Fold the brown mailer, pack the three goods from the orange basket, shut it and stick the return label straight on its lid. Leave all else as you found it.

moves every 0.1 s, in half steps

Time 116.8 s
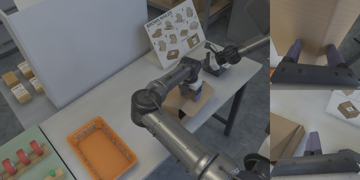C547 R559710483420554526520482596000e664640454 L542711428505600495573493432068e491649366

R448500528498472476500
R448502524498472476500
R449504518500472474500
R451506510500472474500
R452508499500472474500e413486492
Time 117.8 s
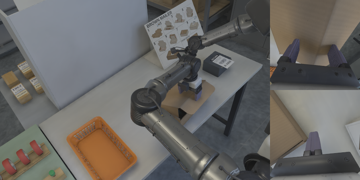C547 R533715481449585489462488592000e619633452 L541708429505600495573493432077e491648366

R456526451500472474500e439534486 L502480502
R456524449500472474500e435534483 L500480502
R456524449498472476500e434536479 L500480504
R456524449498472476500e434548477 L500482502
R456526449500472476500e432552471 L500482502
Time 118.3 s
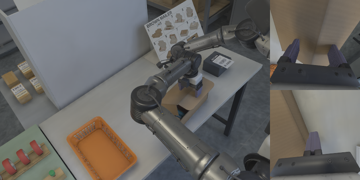C547 R521722468475594478438501578000e602643447 L541703429505600495573493432077e492645366

R460526449500474476500e427546463 L500482502e500496500
R466522450499478480500e437532462 L498480502e502488502
R479520453499484486500e458524475 L498484502500502500500
R493516458499490492500e485512491 L500488502
R503514464e506502504
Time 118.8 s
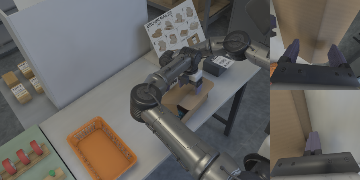C547 R515727455492596475427511568000e589651440 L541699430505600495573493432077e492642366

R505508480
R501500492
hold
hold
L506498496511500511500
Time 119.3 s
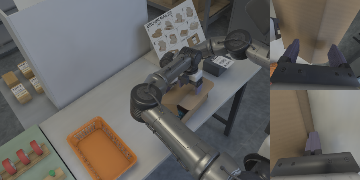C547 R515728453491596475427511568000e591650441 L541699430504600496573494432077e492642366

L511494491522500523500
L513492489526500528500
L511492489526500526500
L511492489524500526500
L511492487524500526500
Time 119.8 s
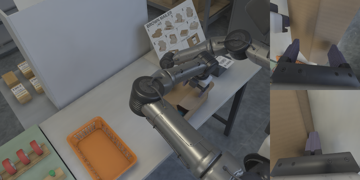C547 R515728453491596475427511568000e591650441 L544697427480596519570528434077e493634366

L513492487526500528500e523462508
L513490489526500528500
L513490489524500526500
L511490489524500526500
L507496491524500526500
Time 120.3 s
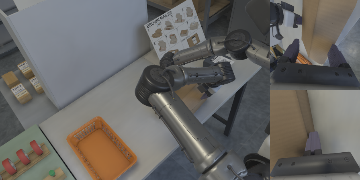C547 R516728453491596475427511568000e591650441 L548694424458581540559558445077e500626369

L504506496520500523500
L500524500511500513500
L500538502
L496548502e505526510
L494548504498500498500e503526508
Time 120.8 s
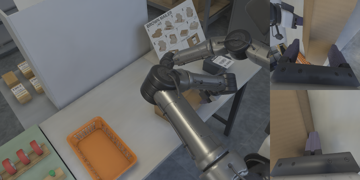C547 R516728453491596475427511568000e591650441 L547703424451575546554567449076e504629372

L489546509498500496500e498526504
L487542513496500496500e494530502
L489526509e494520500
L494510504
hold
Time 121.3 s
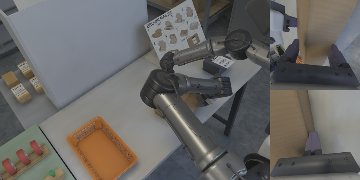C547 R516728453491596475427511568000e591650441 L546709426453577544556564447077e504634373

hold
L489506511493500492500
L477510520485500483500
L472510524480500479500
L474510524480500479500
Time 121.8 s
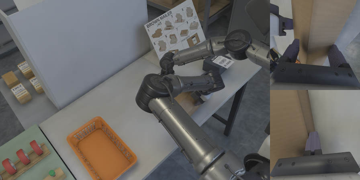C547 R515728453491596475427511568000e591650441 L542711429463586534563550441077e499637371

L477510522480500479500
L479508520480500479500
L479506518480500477500
L481506515482500479500
L487508511487500485500
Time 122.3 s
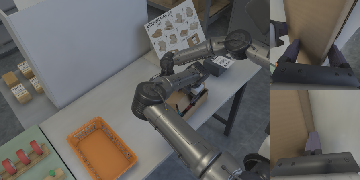C547 R515728453491596475427511568000e591650441 L537714434481596518570526434077e494642368

L492510507491500491500e498506498
L496512502494498494500
L498514500494498494500
L500516500496500494500
L500518498495500492500
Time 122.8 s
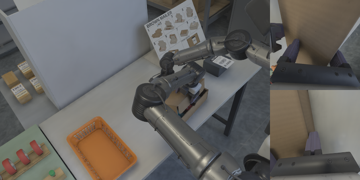C547 R515728453491596475427511568000e591650441 L537716434486598513571520433077e494644368

L504518496493500492500
L504516494494500494500
L502512496
hold
hold
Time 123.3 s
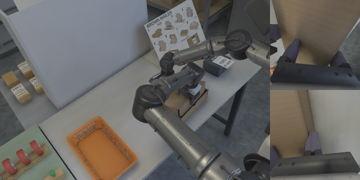C547 R515728453491596475427511568000e591650441 L537717433488599511571517432077e494646368

L500508496496500496517
L500510494
L499512492496498494500
L499512490496498494500
L499512490493498492500
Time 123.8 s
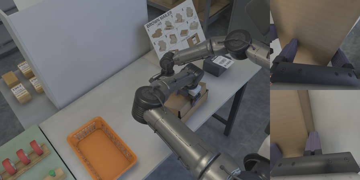C547 R515728453491596475427511568000e591650441 L538719432490599509572514432092e493647368

R500496506502500500500 L503510492491500493500
R501476536508502505500 L505510492491500491500
R507452568517504513530 L507514491489500489500
R529448572525506518500 L507514491487500487500
R554458558529506520500e585436542 L509516491487500487500
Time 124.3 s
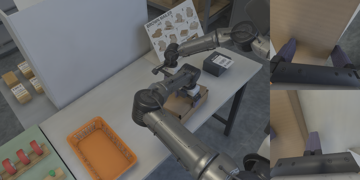C547 R519719466481598490429493570000e597644444 L538721431499600501573502431094e493650367

R573466543530506522500e611440544 L508520493489500489500
R581470534530506522500e619462542 L506522494491500491500
R582470530530504522500e623474533
R582472530530504522500e622486525 L504502496496500496460
R584476528530506522500e624504519 L500466500496500498460
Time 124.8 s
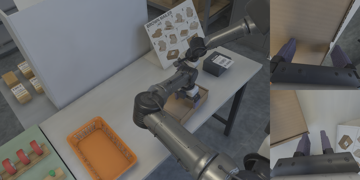C547 R540711476462591518437461567030e628633454 L539723431503600497573495431094e493653367

R584482526530506522500e629528513 L493428511498500498460
R586484528530504522500e635550506 L473418538502500502460
R588486528530504522500e636562494 L452434560504500504460
R596494525532506522500e633564482 L445446570504500506460e525480518
R602504519532506522500e632574471 L449454566504500504460e529482520
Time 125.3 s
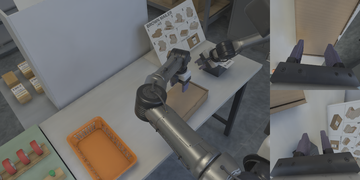C547 R565707482447573543451432555030e663646454 L529705443501600499573499431052e496646369

R603504517530506524500e629574457 L467466542504500504460
R597514515527506520500e617570450 L487490515502500502460
R571512509521504515500e577542460 L498500500500500502461
R538508503513502507500e540520477
R516502505506500506500e521512486
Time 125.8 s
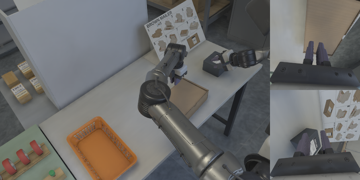C547 R583709484440556557463417542030e687659444 L526702447500600500573500431007e498643371

R515504507504500504500e517510489
R518506503506502504500e517510489
R518506499506502504500e521522484
R514504499504500504500e525540478
R516504503504500504500e528550472
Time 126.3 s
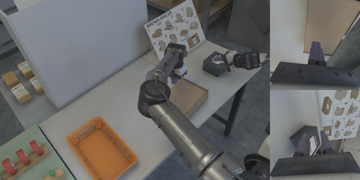C547 R587710485438551560467414539030e692665440 L526702447500600500573500431000e498643371

R518502503506500504500e524552470
R518502501506500504500e522552468
R520502503506502506500e520554467
R522502502506502506500e521560460 L500500500
R528504504508502505500e521566452
